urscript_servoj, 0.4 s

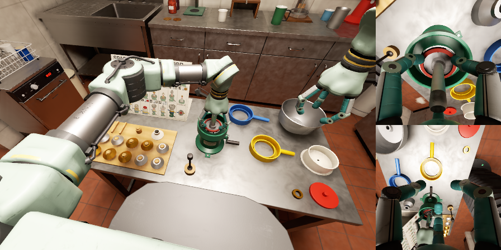R joints 109 50 -99 97 -116 115 35, 504 -300 1069, 0 0 -100, -89 45 0, 53, tips 0 -35 147, 30 17 146, -30 18 147. L joints 86 7 -94 74 -124 101 36, 546 -11 907, 0 0 -100, 100 0 0, 57, tips 0 35 146, 33 -19 146, -33 -18 146. Torso joints 381. Base. Head 11 50. Camera 103 12 1411, 63 12 -77, 19 -98 0
servoj([1.8997, 0.8771, -1.7308, 1.6919, -2.0184, 2.0006, 0.6099]) # right
rq_move(159) # right
set_thumb([0.000, -0.035, 0.147]) # right
set_index([0.030, 0.017, 0.146]) # right
set_middle([-0.030, 0.018, 0.147]) # right
servoj([1.4976, 0.1258, -1.6474, 1.2900, -2.1696, 1.7702, 0.6198]) # left
rq_move(152) # left
set_thumb([0.000, 0.035, 0.146]) # left
set_index([0.033, -0.019, 0.146]) # left
set_middle([-0.033, -0.018, 0.146]) # left
set_torso([0.381])
set_base([0.000, 0.000, 0.0000])
set_head([0.1875, 0.8736])

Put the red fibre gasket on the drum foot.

set_thumb([0.000, -0.034, 0.147]) # right
set_middle([-0.031, 0.017, 0.146]) # right
servoj([1.4921, 0.1255, -1.6486, 1.2881, -2.1724, 1.7641, 0.6219]) # left
rq_move(153) # left
set_thumb([0.000, 0.039, 0.146]) # left
set_middle([-0.033, -0.019, 0.146]) # left
set_base([0.000, 0.000, -0.0002])
